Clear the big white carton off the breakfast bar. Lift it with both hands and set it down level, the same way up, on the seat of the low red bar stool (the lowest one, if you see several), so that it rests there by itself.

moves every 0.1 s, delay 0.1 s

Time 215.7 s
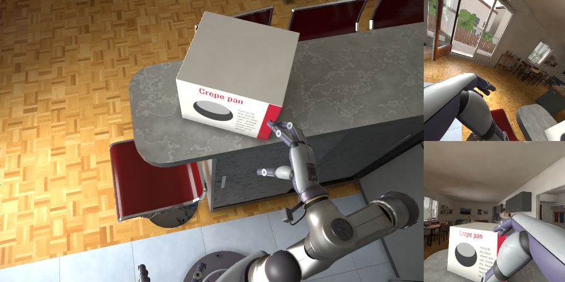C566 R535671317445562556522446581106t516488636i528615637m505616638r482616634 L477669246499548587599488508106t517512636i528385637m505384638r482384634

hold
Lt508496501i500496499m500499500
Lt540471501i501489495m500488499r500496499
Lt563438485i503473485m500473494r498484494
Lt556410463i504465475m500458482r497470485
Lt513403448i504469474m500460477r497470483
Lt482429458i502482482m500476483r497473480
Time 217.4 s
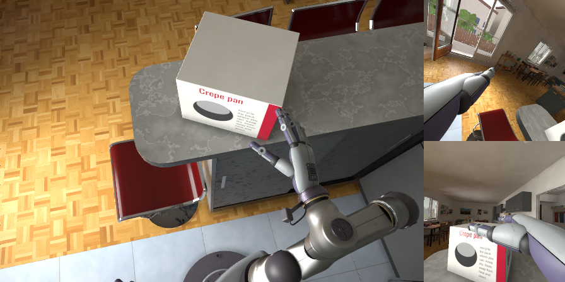C566 R535671317445562556522446581062t588576604i533653613m505657623r480643622 L477669246499548587599488508034t561386581i533341606m506330611r478340606

Rt485512495i500502497m500505494r499509490
Rt491505499i500502497
R501500501 L501501504501500500500
R502499504498499501500t497502499r500501500 L501502511503500501500
R504499508496497502500t499501498 L503505522506501502500
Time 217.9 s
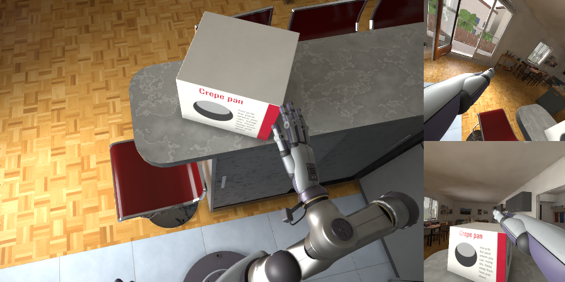C566 R535671317445562556522446581034t562613583i533658606m505670611r478660606 L477669246499548588599488508034t561386582i533341606m505330611r478340606

R507499511495496502500 L505508533509502503500
R511498513494496503500t501500499 L505510541511502504500
R514498514493496504500t501500500r500501499 L505512547513503505500
R516498513494497505500r500499500 L505513550514505505500
R516499511495497506500r500499500 L504513550514507504500
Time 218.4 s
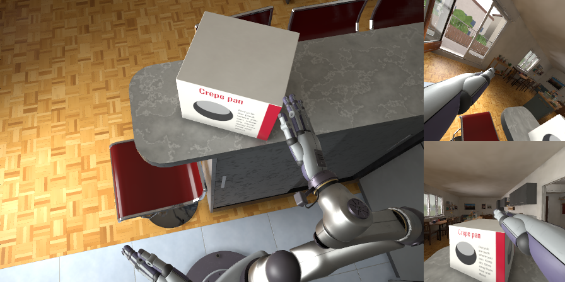C566 R539670322439565545519456588034t562614582i533658606m506670611r478661606 L479673265500532595600494502034t561386582i533341606m506330611r478339606

R516501509495497506500 L503513550513509504500
R516500506495497506500t501500500 L503513550513511503500
R513500504496497507500r500501500 L502514551512513503500
R511500503497498508500t499500500 L501514550511514502500
R508500503498499509500 L500514549509515501500
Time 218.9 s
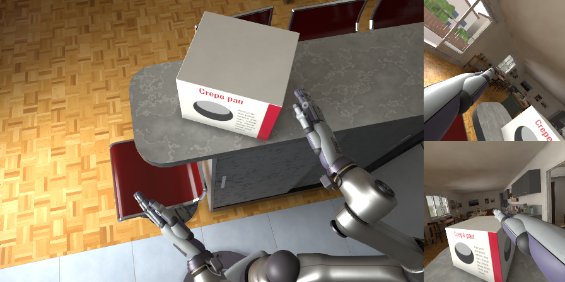C566 R546670325430562535517467593034t563614582i533658606m505670611r478660606 L482679292517510598599502483034t561386582i533341606m505330611r478339606

R505501503499499510500 L499513548508516501500
R502502504500499511500r500501499 L496512548507517500500
R501503506500500511500r500499500 L494511547506517500500
R500504508501502512500 L492509546505516500500
R499506509502502514500 L490507546505516499500
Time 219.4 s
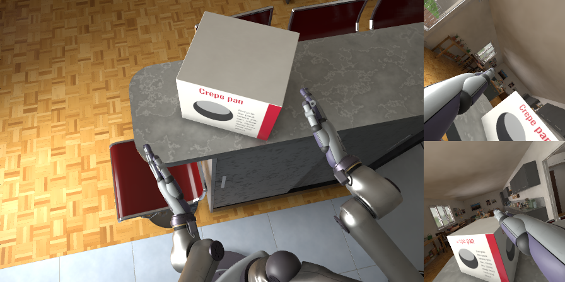C566 R548670327419549532521473594034t561614582i533658606m505670611r478661606 L482685318546497589589508454034t561386582i533341606m505330611r478339606

R498508510502503514500 L487504544505516499500
R499509510502505514500r500501500 L486501541504516499500
R499509509501505512500 L487499534504515499500
R500508508501504510500 L489498524503512499500
R501507506501504508500 L491497518503509499500
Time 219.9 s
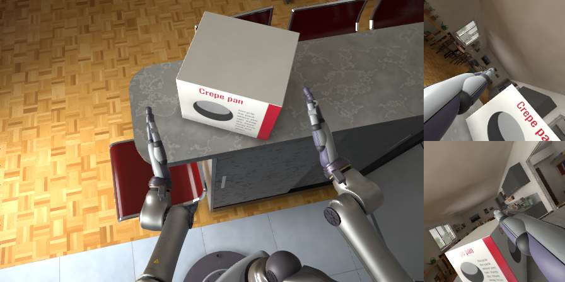C566 R546673332412527539534476591034t561614582i533658606m505670611r478661606 L477687340571491570571511430034t561386582i533341606m505330611r478339606

R500507505501505508500r500501499 L490496517504509499500
R497509506500506509500r500499500 L488496519504513499500
R496511506499509510500 L485494519503516499500
R496511505498511510500 L484495515502517500500
R495510503497511511500 L485496509501517501500
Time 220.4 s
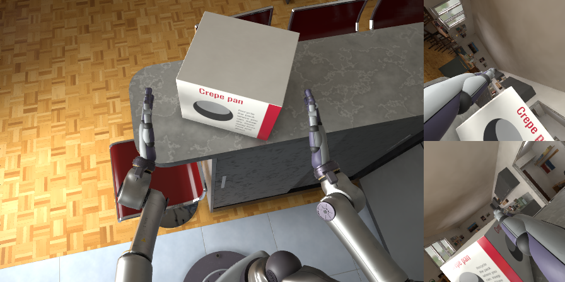C566 R546677336413512548546482587034t561614582i533658606m506670611r478660606 L472685349585487551553513416034t561386582i533341606m505330611r478339606

R496510502495510510500r500501500 L485497503500517502500
R497508500494509509500 L485498498498517503500
R497506498493508507500 L486500495497514503500
R497504497493506506500 L489501494496511503500
R499502497494504504500r500501499 L492499494497508503500
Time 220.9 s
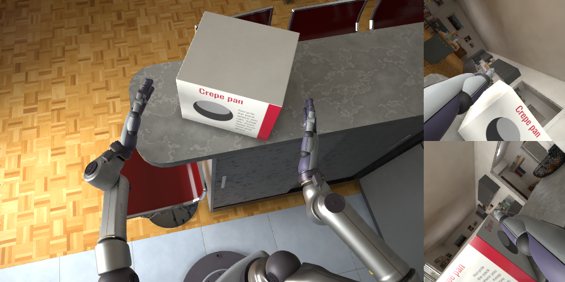C566 R545681337423502564564499577034t561614582i533658606m505670611r478661606 L465685349597492524524513404034t561386582i533341606m505330611r478339606

R499501498496502502500r500499500 L494500496498505502500
R500500499498501501500 L497500497499502501500
hold
hold
Rr500501500
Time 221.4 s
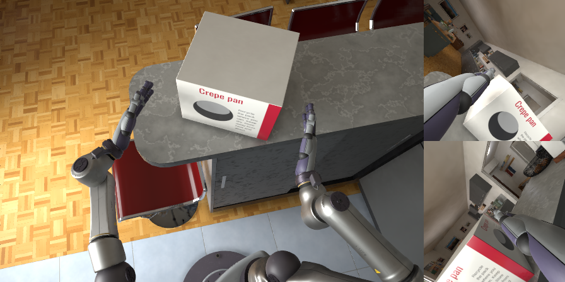C566 R545681336426503567567506574034t561614582i533658606m505670611r478660606 L462685347599496516516509402034t561386582i533341606m505330611r478339606

L501499501
R498500506 L505499505
R496499514 L511499509
R493499523r500501499 L519499515
R491498529r500499500 L526498518
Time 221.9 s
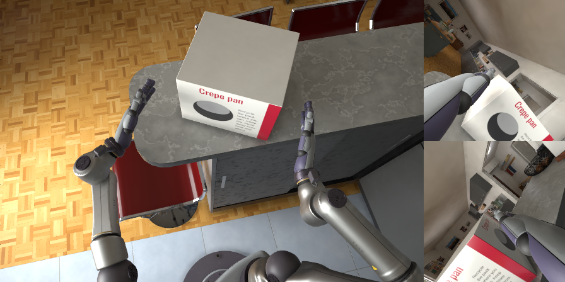C566 R544681339425503567567506574034t561614582i533658606m505670611r478661606 L464685349599496516516509402034t561386582i533341606m505330611r478339606

R488499529 L528499517
R488499524 L525498512
R487499517 L523499507
R486499511r500501500 L519499502
R487499507 L515499499
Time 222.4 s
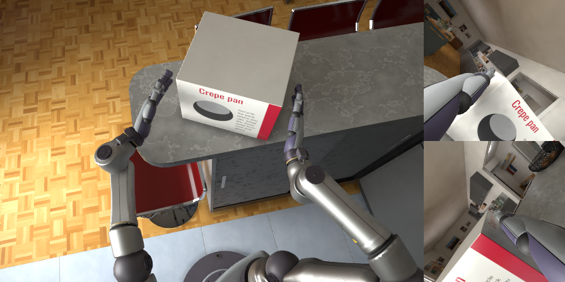C566 R538680352425503567567506574034t561614582i533658606m505670611r478660606 L477684356599496516516510402034t561386582i533341606m506330611r478339606

R488500505 L513499498
R489500504 L513500496500501500500
R487500503500499500500r500501499 L513500495500502500500
R487500502500497500500r500499500 L513500495500503500500
R486500502500496501500t499501500 L511500495500503501500i500502502
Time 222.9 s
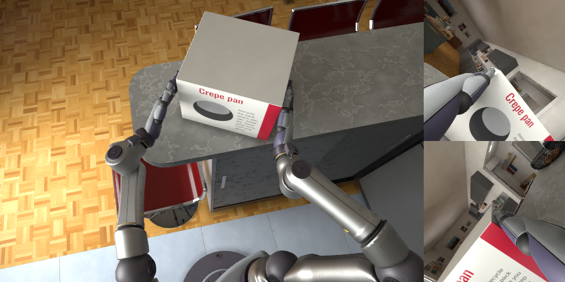C566 R531680355425503567567506574034t561614582i533659605m505670610r478661606 L486684355599495514515510402034t561386582i533341606m505330611r478339606

R486501503500496500500t499500501r500499501 L513500495500504501500t503501500i500502502r500501501
R486501503500496499500t500499502m500498503 L515500495500505501500
R487499502m500497504r500499502 L515499494t503502503m500504505
R488497500500496499500i500497504r500497504 L514496493r501504506
R489493498t501498503m500495505r500496505 L515492492t501502504m500506507
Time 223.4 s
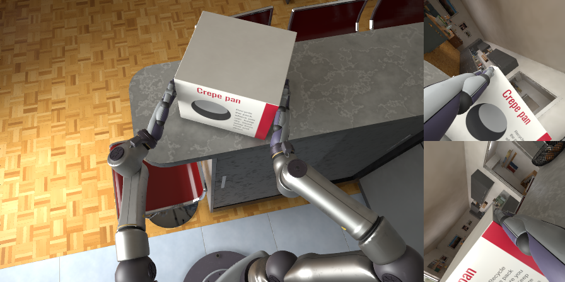C566 R528679355424502565565508575035t560616580i534661603m506673608r477663603 L486684354599494515516508402036t561384578i534338600m506326606r477336601

R490489496m500495506 L515487490m500506508r501506507
R490484493t501498503i499496505 L514482486t502503504i499505506m500507508r501505506
R489481491i499495506r501495506 L514479484t503504505i499505507r501505506
R488482489t503497503m500494507r501494507 L512479482t502504505i499506507m500508510r501507508
R489484488i499495506m500494507r501494507 L512480481t500501502i499507508m500507509r501509512
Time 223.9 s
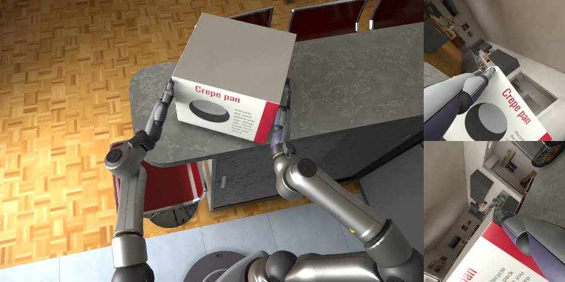C566 R528673352425502566565509575035t559615581i534660603m506672608r477663603 L486678351598495517517506402038t562386582i534337599m506326605r477335600

R489486488m500494507r501494507 L512483482t499499499i499508510m500508510r501510512
R490491492502495498500t502498502i499495506m500494507r501494507 L513488487t498498498i499510513m500509512r501510513
R489496496m500494507 L513493491t498498498i498512514m500510512r501511513
Rr501494507 Li499511513m500511513r501510511
Rm500494508r501494508 Lm500509511r501508509
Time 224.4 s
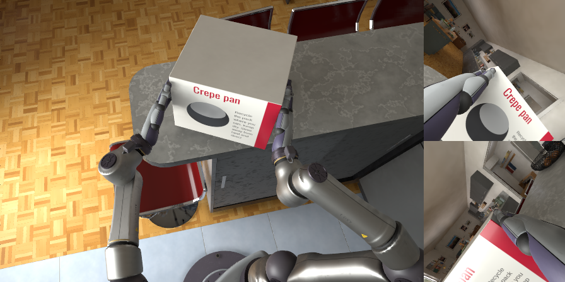C566 R527668347425503566566509574035t561614582i534659605m505671609r478661604 L485673346598496518518506402037t561386582i534338602m505327607r477337603

Li499510511m500511512r501509510
R489498501502494498500m500493508r501493508 L516495494i499510512m500510511r501510511
R483497499502493498500t502498501i499495506m500494507r501494507 L511494491505509501500i499511512m500511512
R474495496503492498500 L505492486505508501500i499511512
R460492493504489498500m500495506 L495489479505506501500m500511512r501510510
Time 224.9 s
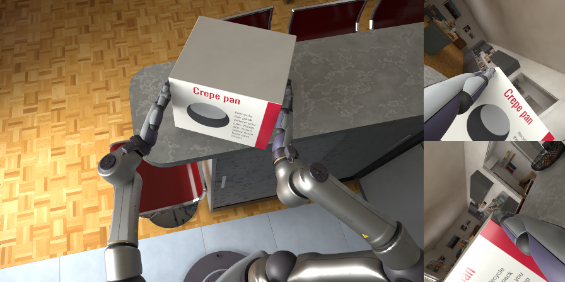C566 R527667347425503566566509575034t561614582i534659605m505671610r478661605 L484672345598496519519506402035t561386582i534340604m505329610r478339605

R450490490504486498500t501499501 L486487473506504501500r501510510
R441490486504485498500t504498501 L478485468507503501500i498512513
R437491484505485498500r501493508 L474486467507503502500r501511511
R435492484505485498500 L473487467507503502500m500512512
R435494483505485498500t501499502m500494506r501492508 L472489468507503502500i498513514r501511512
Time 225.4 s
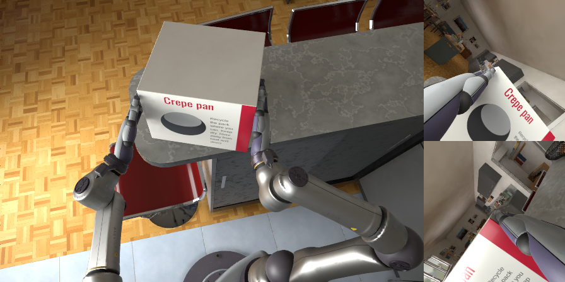C566 R507663341417501556556506583035t562614581i534659605m506671609r478662604 L465669333595494531532508406035t561386582i534340604m506329610r478340605

R435495482505485498500r501491509 L473490469507503503500
R434496482505485498500m500493507r501491510 L472491470507503503500m500512513
R432498482505485498500i499494506m500492508r501491510 L471492470507504503500i498514514m500513513r501510511
R432500482505485499500m500492509r501492509 L471494472507504503500
R433501481505485499500m500493507r501491510 L472495473507504504500i498514515m500513513
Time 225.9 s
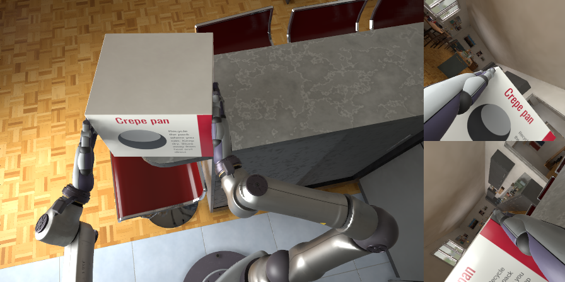C566 R480660331409500542542502591034t563614582i533659605m506670610r478661605 L439666318588492546547512413035t561386582i534340604m505329610r478339606

R432503480505485499500i499494507 L472496474507504504500i498514514m500513513
R432504480506486499500t499499502i499495506m500493508r501490511 L471498476507505504500i498514515m500513514
R432506480506486499500m500495507 L471501477507505504500i498515515m500514514
R433508480505486499500t498500502i499495506 L472503478506505505500
R434511480505487499500m500492509 L473504479506505505500m500513514
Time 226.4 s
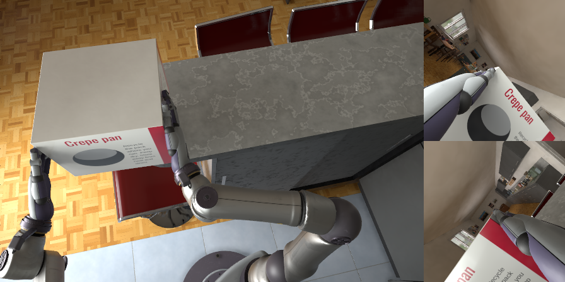C566 R451661323404497528528498596034t562614582i533658606m506670610r478661605 L413668304580490559559516421034t561386582i534340604m506330610r478340606

R433515479504487498500t498500501 L472508481505506505500
R435520479503488498500t500499501 L473512483504507505500
R439527479503489499500t499500501r501491510 L476520485503508505500i498515514m500513513r501510510
R444534479503490499500m500493507 L480527488503509505500m500512512
R452541481i499496505 L486535492
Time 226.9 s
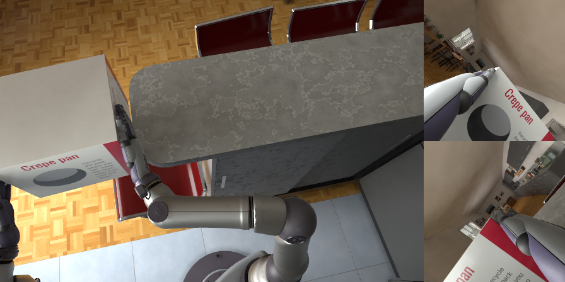C566 R424669315402497518518496598033t561614582i533658606m505669611r478660606 L389676291573490567568518429034t561386582i533341605m506330611r478340606

R458547481t500499501 L491541495i498515515m500513513
R464552482t501499501i499496504m500493508 L496546499i498516515r501509510
R470553484503495499500t500499501i499497504m500494507 L501548501503514505500
R474555486503496499500m500493508 L505550503503515505500i498515515
R477556487503496499500m500494507 L507551505503515505500i498516515
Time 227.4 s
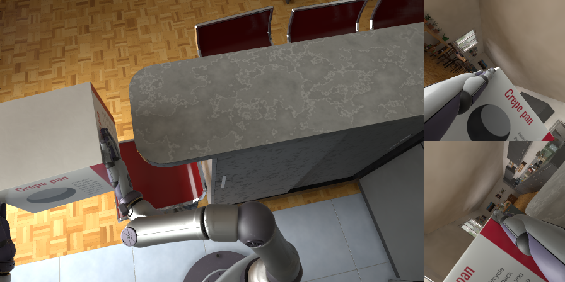C566 R410693309401497516517497599033t561614582i533658606m505670611r478660606 L375701285572490568569518430033t561386582i533341605m506330611r478340606

R480555489503496499500 L511550507503516505500r501509509
R482556490503496498500t501499501i500497503r501491509 L513551509i498515515m500512513
R485555492503496498500t500499501i500498502 L515551510503515505500i498516516
R487555494503496499500 L518552512503516505500
R490554497503496499500 L521551514503516504500i498516516m500512512
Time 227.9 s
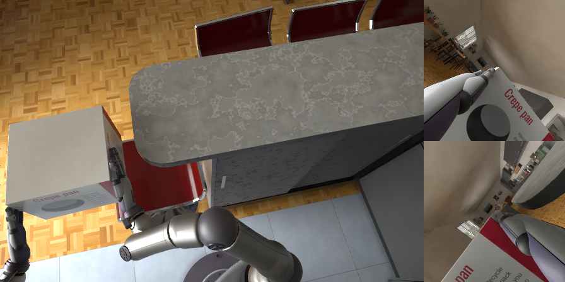C566 R407720307402497520520496598033t560615582i533658606m506670611r478660606 L371727285575490566566518427034t561386582i534341605m505330611r478340606

R493554500503496499500t500500502i500498502 L524552517503515504500m500511511
R498551504503496499500t501499502 L529549520503515505500
R502551508t500500502i500497503 L533549523503515505500m500513513
R507547513503496499500t502498502i499496503 L538545527503515504500
R511543517t503498502 L543542531
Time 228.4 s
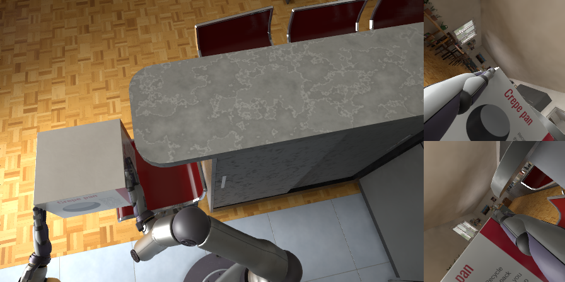C566 R411749310403497524524496597033t559615581i534659605m505670611r478660606 L374756290578490562563518424034t561386582i534341605m506330610r478339605

R515539520503496499500t502498502m500494507 L547537535503514504500i498516516r501510511
R517535522t498499502i500498502r501491510 L549534536503514504500
R519532523503496499500t500499502i500499501 L551531537503515504500
R520530524t503497502m500494506r501492509 L552528537i498515515
R517525521503496500500t505497502m500493507 L550524534503514504500i498515514
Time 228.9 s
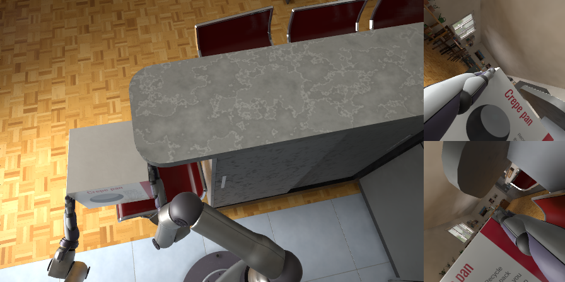C566 R425772323404498527527496596033t558616581i534659604m506670611r478660606 L387778303580490560561518422033t561386582i533341606m506330611r478340606

R513519517503496500500i500499502m500494506 L545518529504514504500
R505512510t505496503m500493507 L538511521r501509510
R499507506502495499500t505496503i500498503m500493508 L532506516503513504500i498515514
R492502501i499497505m500492508 L526501510
Ri499496505m500494507 Lr501508509
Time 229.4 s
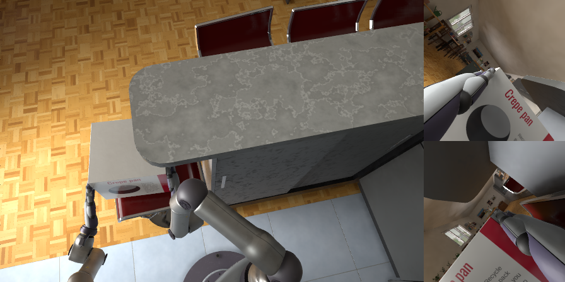C566 R438783334404497529529496595033t559615581i534660604m506670610r478660606 L400789315581489557558519421033t561386582i533342606m505331611r478340607

Rt504497503i499495507m500492509 Lm500511512r501508508
Ri499495506m500494507 Li498514514r501509509
Rt505497503i499495506m500492509
R485500496503494499500 L519497505m500511511r501508509
R484504496t505496502i499496504 L518499504i498514514m500510510r501508509
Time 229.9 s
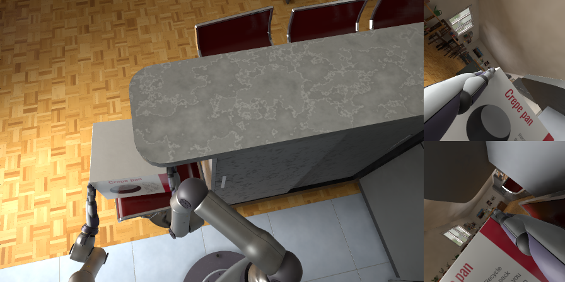C566 R439784334405498530530496595034t562614582i533659605m506670611r478660606 L400790316582490557558518421033t561386582i533342606m506330611r478340606

R483508496503494499500t503497503m500493508 L517502503503513504500r501508509
R483509495i499495505r501493508 L517504503m500511511r501508509
R483510495503494499500i499495506 L517506504i498514514r501508509
R484509496t503496503i499495506 L518506504r501508509
R485508497t502497503r501494507 L519505504r501508509
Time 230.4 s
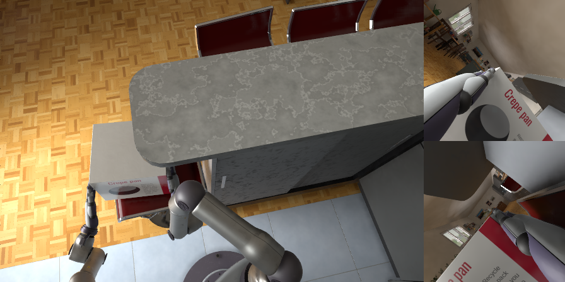C566 R437789334405497531531496595034t564614581i533659605m505670611r478659608 L399794316582490556557519420034t561386582i533341605m506330610r478339605

R486507497t500498503r501492508 L520505504503513503500i498514514
R486507497t501497504m500494507r501491508 L520505504m500511512
R486507497r501491509 L520505505
R486506498t500498504r501495505 L521504505
R487505498m500495506 L521502504r501508508
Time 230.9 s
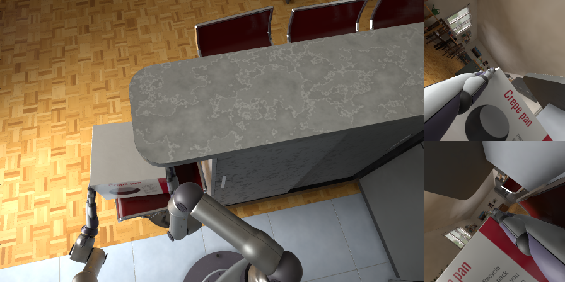C566 R437793333405496531531492595034t563614581i533659606m506669612r478659608 L398797316582490556556520420034t561386582i533341605m505330610r478339605

Rm500495505r501496504 L521500504i498515513
Rt498498504 Lr501509509
Rt499498504 Lr501510510
Rt498498504r501495505 Li498513513m500512513
R487502498t497498505r501496504 Li498512512
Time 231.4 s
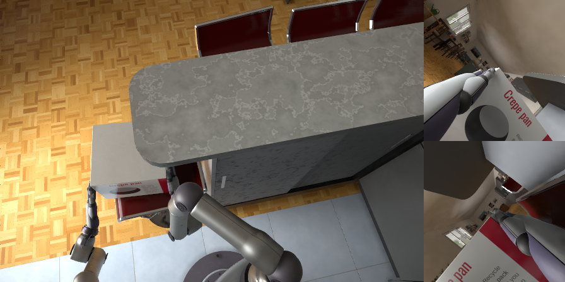C566 R437794333405496531531492595034t563614581i533659605m506670611r478659607 L398798316583490555556521420033t561386582i533342605m505330610r478339605

R488502498497495499500r501497504 L519499504501511502500r501510510
R491501499497496499500t496499505 L515498504501510502500i498512513
R495500500497498499500 L509497504501509502500i498512513m500512512r501510511
R500499501497500499500t495499504 L502496503501507501500i498513513m500512512
R505497502498502499500t497499503i499497503r500498502 L495495501501506501500r501509509
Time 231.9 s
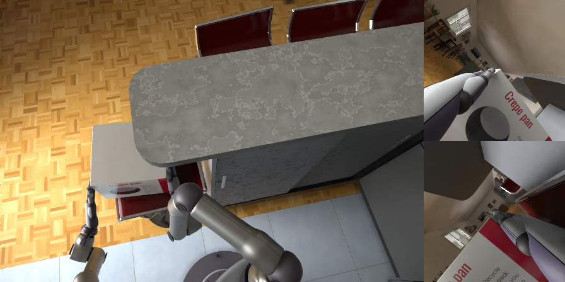C566 R437794334406495533533493594033t563613583i533657608m506667614r478658609 L397798316582489556557521420030t561386582i533345610m506333615r478343609

R510492502498504499500t497500502 L488494499500505501500i499510509
R511481497497506499500t499500501i500499500m500501499r500503497 L484493493499504501500m500502502
R512470491496506500500t500502498i500503496m500504495r500504495 L483493487497502501500i500498499m500495495r499494495
R512462486495505500500t501501498i500504496m500505495 L483489482496501501500i501490492m500492492r499492493
R513459484494504499500t502501497i500503498 L484487479494501500500i501489490m500491491r499492493
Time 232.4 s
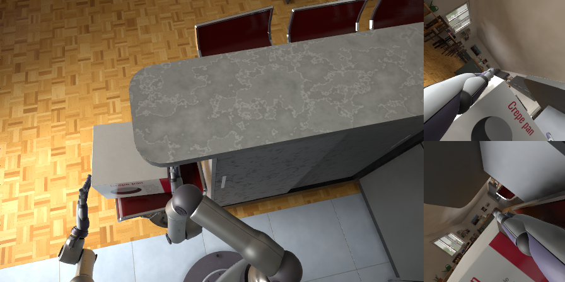C566 R443784332409498542542498591032t560613585i533656608m505667613r478660607 L389795313584491553554518418023t561386582i532354618m505338620r479347614

R515459483493502499500t501501498i500502499r500501498 L483485475492501499500i501492492m500493492r499494494
R517460482493501499500t501500499i500501499r500500499 L483482472490500499500m500496495
R519463483493500499500t501500499m500500499 L483479468488500499500i500497496
R520465485493499500500t501500499i500501498m500501499 L483476465486501499500r500499498
R519473489494498500500t500501499i500500499m500500499 L484478467486501499500i500498497r500499498
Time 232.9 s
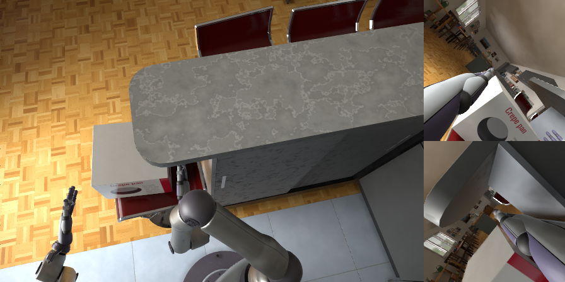C566 R453763323410506544544508589034t562614582i533659606m506670611r478660606 L380785297584499554554502416032t561385582i533343608m506330611r478340606

R517479491495497500500 L485479469486500499500i500499498
R511487495497497500500 L490485478489500499500
R506492497498498500500t499500500 L494489486493500499500
Rt500499500 L497495493
Rt500500501 L498498498
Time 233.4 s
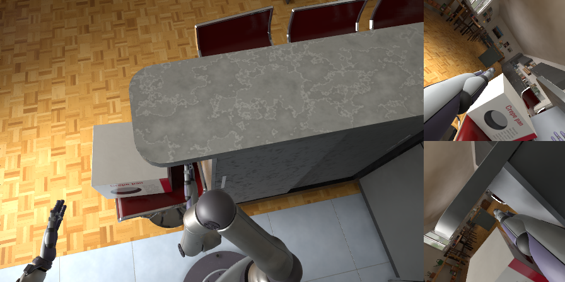C566 R460755319409509540541515590033t561615581i533659605m505670610r478660606 L375777285584507553554484417033t561385582i533342606m506330611r478338605

hold
hold
hold
hold
hold
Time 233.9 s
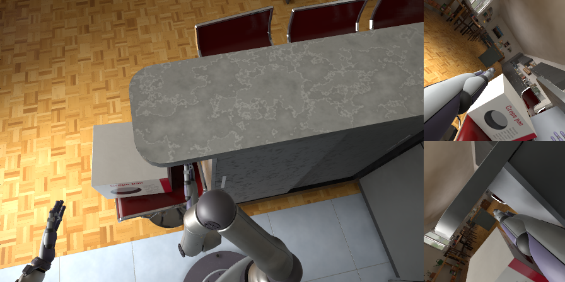C566 R460755319409509540541515590034t561614582i533659605m506670610r478660606 L375777285584507553553484417033t561385582i533342605m505330611r478338605

hold
hold
hold
hold
hold
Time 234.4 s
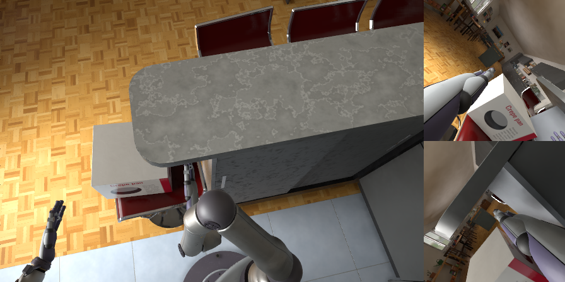C566 R460755319409509540541515590034t561614582i533659605m506670610r478660606 L375777285585507553553484417033t561385582i533342605m505330611r478338605

done
